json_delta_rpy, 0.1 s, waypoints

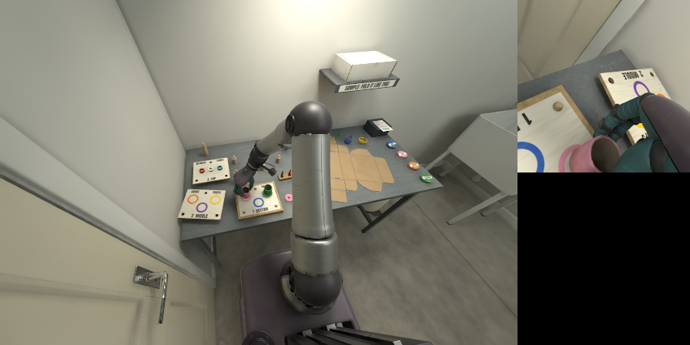R 480 124 80, 0 0 -100, -44 90 0, 34, tips 15 21 124, 24 70 125, 7 71 126, -10 42 57, -22 41 52. Base. Camera 18 141 786, 62 -11 -78, -17 -98 0

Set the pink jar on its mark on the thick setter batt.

{"arm": {"position": {"x": 0.1, "y": -0.1, "z": -6.1}, "rotation": {"roll": 0.0, "pitch": 0.2, "yaw": -0.6}, "grip": 0.20, "thumb": {"thumb_x": 0.8, "thumb_y": 11.3, "thumb_z": -2.2}, "index": {"index_x": -0.4, "index_y": -3.8, "index_z": -0.7}, "middle": {"middle_x": -0.1, "middle_y": -5.6, "middle_z": -1.5}, "ring": {"ring_x": 0.7, "ring_y": -1.0, "ring_z": 0.9}, "little": {"little_x": 1.0, "little_y": -1.4, "little_z": 1.3}}}
